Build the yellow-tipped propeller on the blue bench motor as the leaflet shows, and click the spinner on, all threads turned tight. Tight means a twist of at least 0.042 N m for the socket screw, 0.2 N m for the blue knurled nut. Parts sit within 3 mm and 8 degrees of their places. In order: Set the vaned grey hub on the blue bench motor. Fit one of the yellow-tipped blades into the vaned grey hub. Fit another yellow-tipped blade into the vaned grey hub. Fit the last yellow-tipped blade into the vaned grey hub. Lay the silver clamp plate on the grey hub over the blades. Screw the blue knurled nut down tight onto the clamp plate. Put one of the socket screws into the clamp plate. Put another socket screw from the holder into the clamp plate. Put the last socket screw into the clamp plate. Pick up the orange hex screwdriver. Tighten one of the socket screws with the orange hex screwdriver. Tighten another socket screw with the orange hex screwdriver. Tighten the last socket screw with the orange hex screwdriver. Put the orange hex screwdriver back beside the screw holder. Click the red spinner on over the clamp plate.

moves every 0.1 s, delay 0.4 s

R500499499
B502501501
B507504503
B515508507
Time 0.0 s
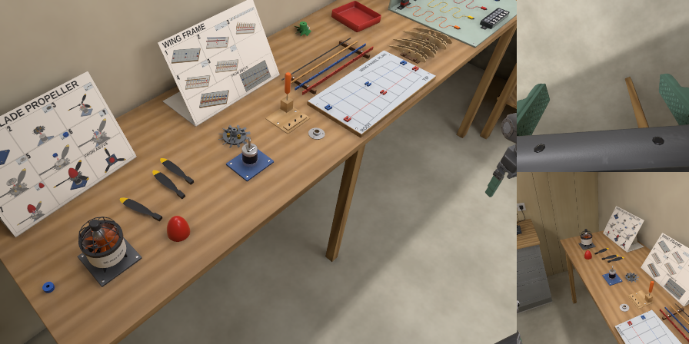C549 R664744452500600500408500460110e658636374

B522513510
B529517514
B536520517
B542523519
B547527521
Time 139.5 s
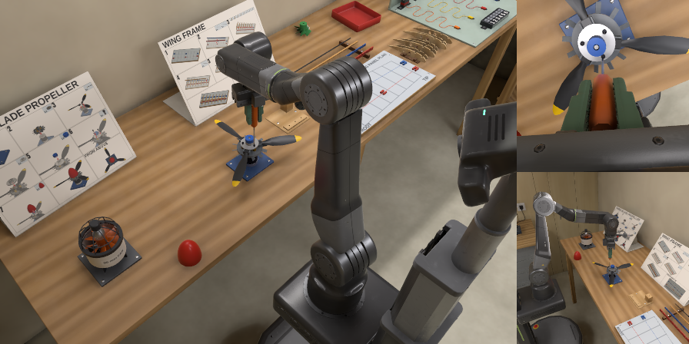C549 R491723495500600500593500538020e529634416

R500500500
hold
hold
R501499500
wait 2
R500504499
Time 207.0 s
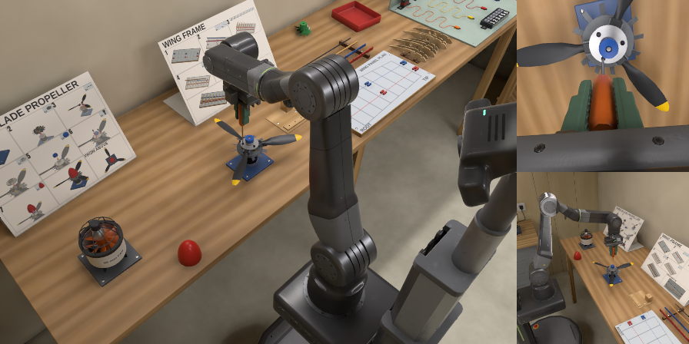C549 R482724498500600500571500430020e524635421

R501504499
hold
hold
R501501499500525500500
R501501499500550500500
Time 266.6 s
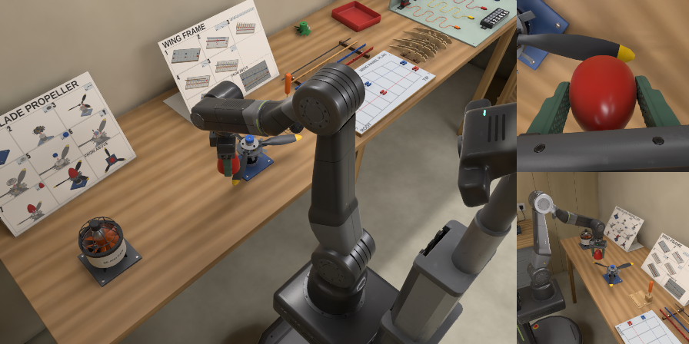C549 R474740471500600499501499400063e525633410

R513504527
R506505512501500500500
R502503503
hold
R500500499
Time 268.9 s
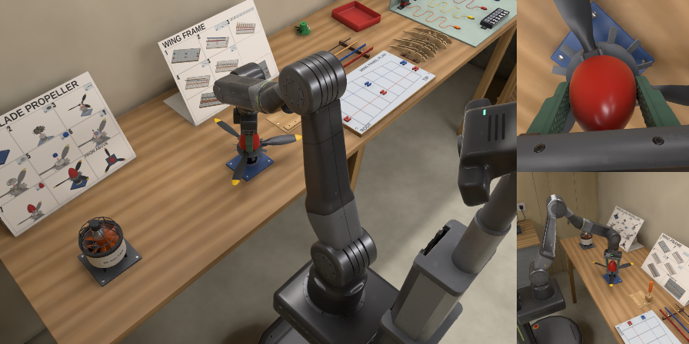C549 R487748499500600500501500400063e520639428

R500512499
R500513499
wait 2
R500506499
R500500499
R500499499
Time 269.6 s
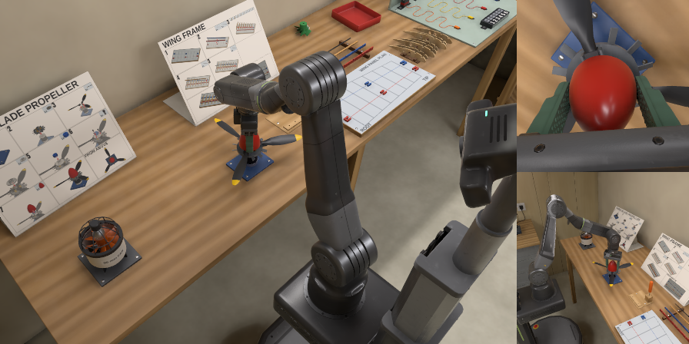C549 R487748499500600501501501400063e520639429

R500499499500500500524
hold
hold
hold
hold
hold
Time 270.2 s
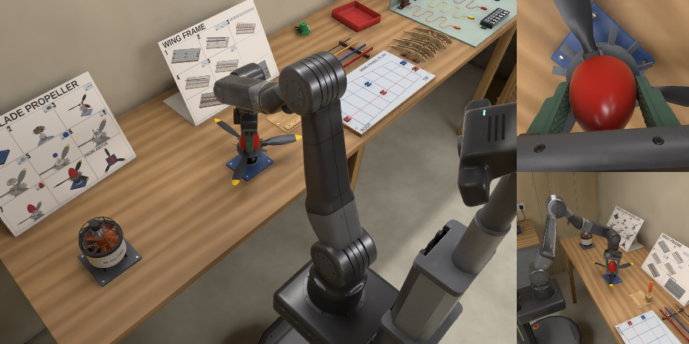C549 R487748499500600501501501400063e520639428

R500498499
R500492499
R500483499
R501467499
R501454499
R501448499
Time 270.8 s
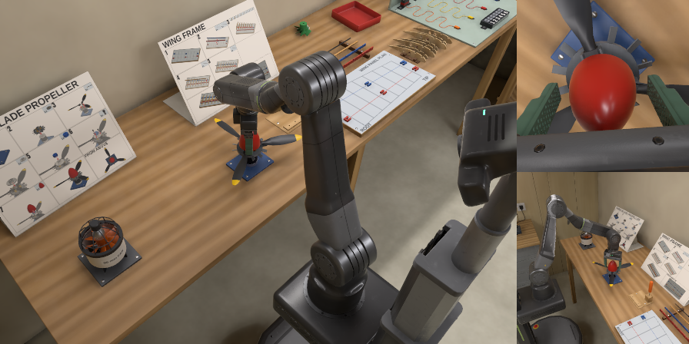C549 R487747499500600500501500400087e520639428

R500451499
R500462499
R500476499
R500489499
hold
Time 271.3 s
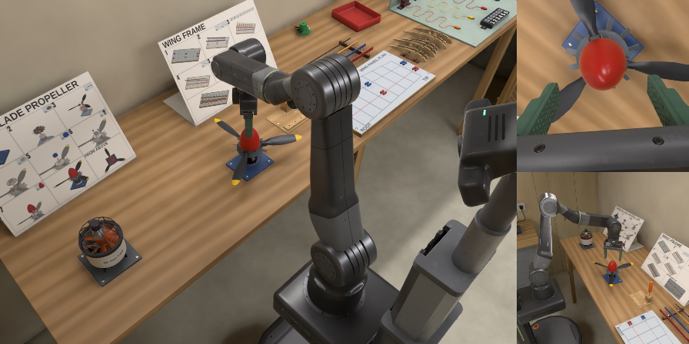C549 R487726499500600501501501400087e525636421

hold
hold
hold
R501500500
hold
hold
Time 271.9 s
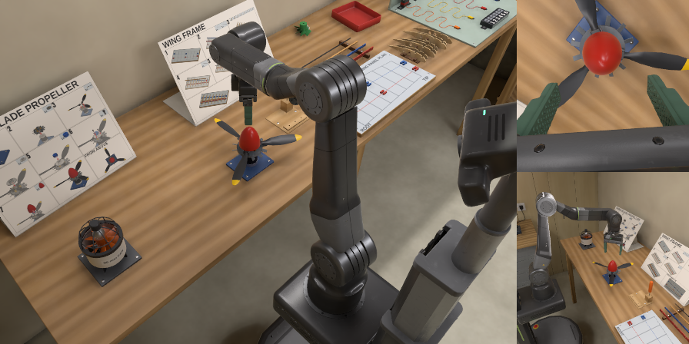C549 R487718498500600500501500400087e527634419

hold
R500502495500507500460
R500505490500516500460
R501509483500526500460
R501512479500534500500
R501513476500539500460
R501514476500540500460
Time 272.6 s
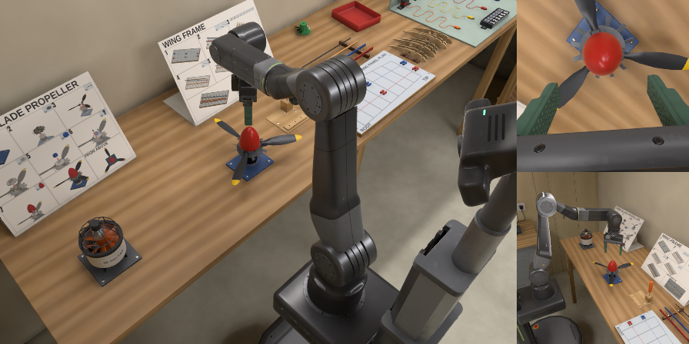C549 R487718498500600500497500400087e527634418

R501515476500540500460
R500517476500540500460
R500520477500540500473
R501522477500540501500
R501525476500540501500
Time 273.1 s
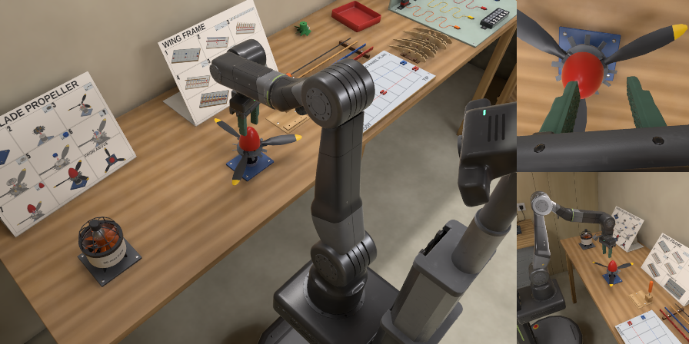C549 R487725487500600500440501420047e530633412

R501525476500539500500
R500523479499536500500
R500521482500531500500
R501523488500520500500
R501524494500509501500
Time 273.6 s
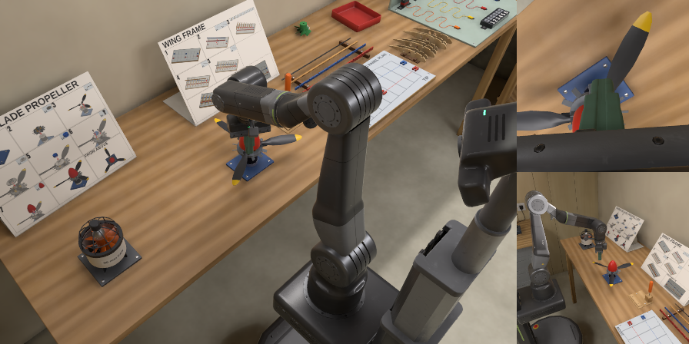C549 R487736475500600501402500482000e532632408

R500520499
R498513500500501500500
R498507500
R497503501
R497500501
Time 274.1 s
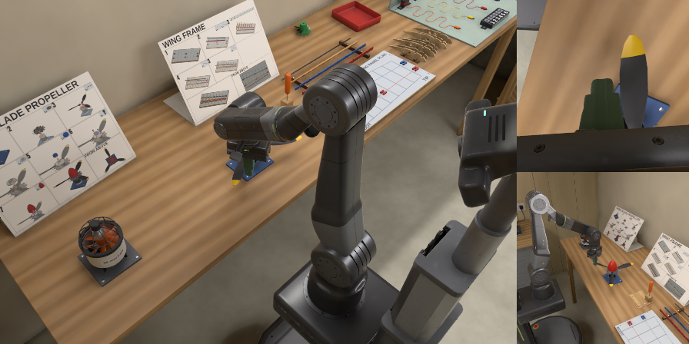C549 R488749467500600500404500527000e530632409

R497499501
R497500500
R498500500
hold
R502497499
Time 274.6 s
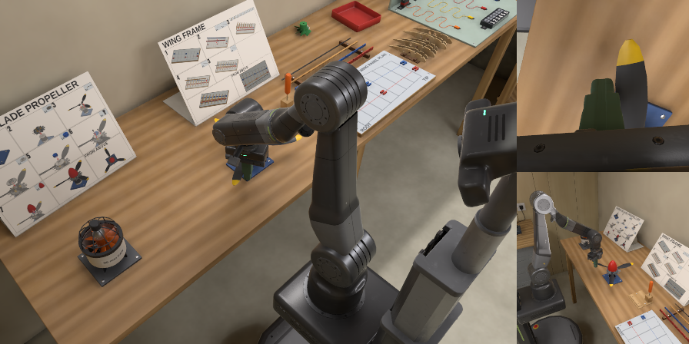C549 R486753468500600500404500528000e526633411

R504488499
R506478500
R505468509
R504462520
R502460535
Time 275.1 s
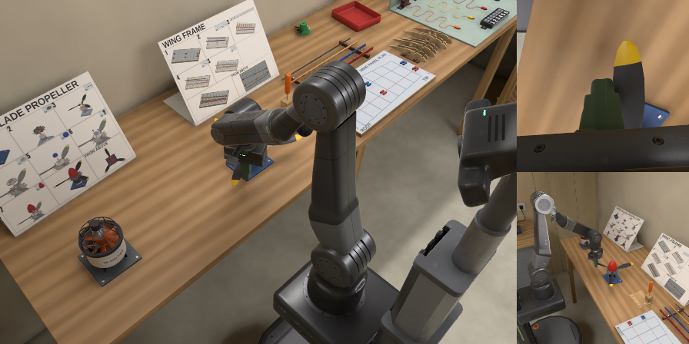C549 R485753468500600500404500528000e526633411

R501459546
R500460551
R500462548
R500470537
R500480524
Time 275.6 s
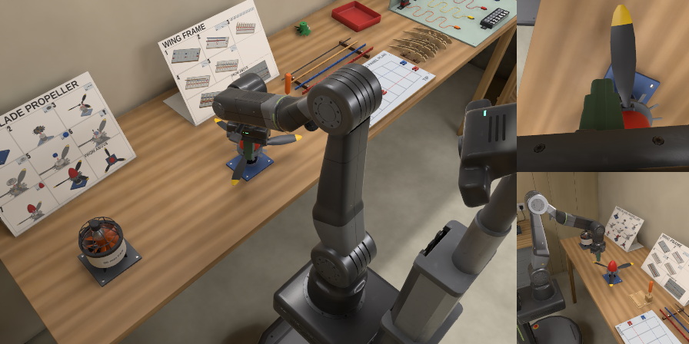C549 R487736476500600500404500528000e532632409

R500490511
hold
hold
hold
hold
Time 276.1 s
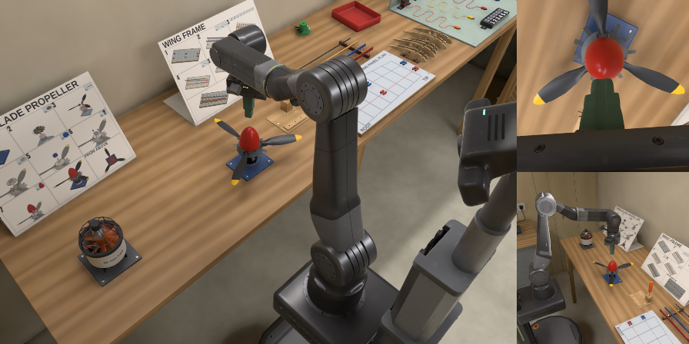C549 R487718498500600500404500528000e527634418

R500500499500500500540
R500500499500500500540
R501499499500500500540
R501499499500500500540
R501499499500500500540
R500500499500500500540
R500500499500500500540
R500500499500500500529
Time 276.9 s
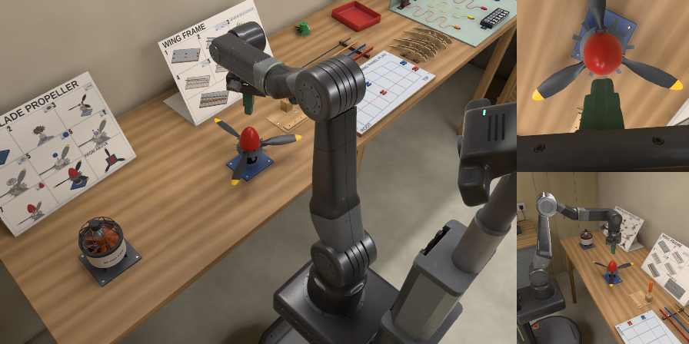C549 R487718499500600500404500528000e527635419

hold
hold
hold
hold
hold
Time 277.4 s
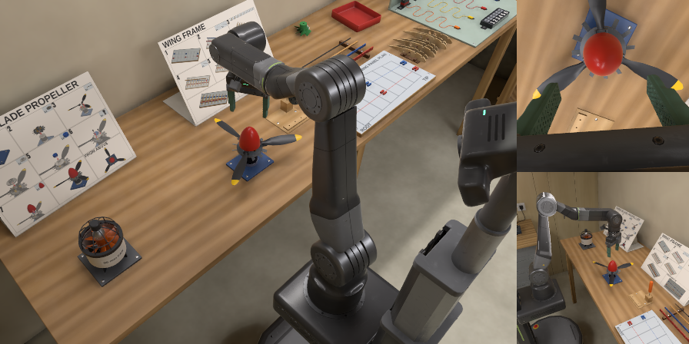C549 R487718499500600500404500528086e527635419

hold
hold
hold
hold
hold
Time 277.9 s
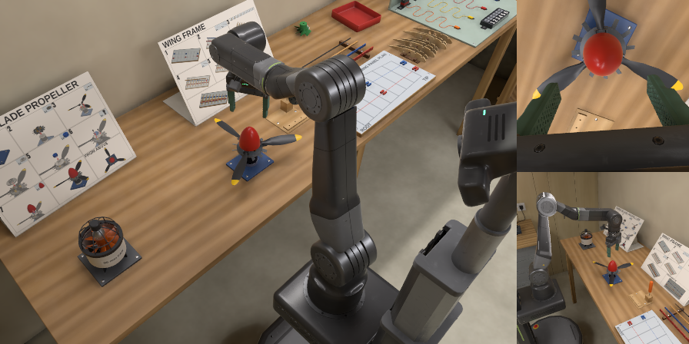C549 R487718499500600500404500528086e527635419

hold
hold
hold
hold
hold
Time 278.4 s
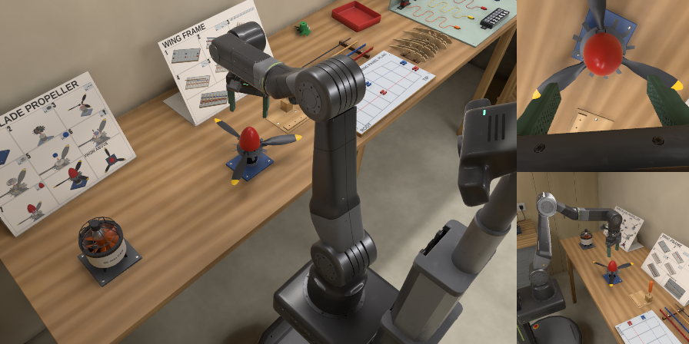C549 R487718499500600500404500528086e527635419

done
